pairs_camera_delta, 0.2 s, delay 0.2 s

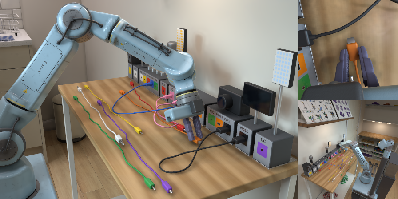R 136 99 869, 24 96 -11, -88 17 -45, 17. Base. Camera 1211, -1 -94 -34

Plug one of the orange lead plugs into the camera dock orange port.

position x=+2 y=-49 z=-23 rotation rx=+0.0 ry=-3.6 rz=-1.9 grip=-17 | base forward=+0 left=+0 turn_left=+0.0
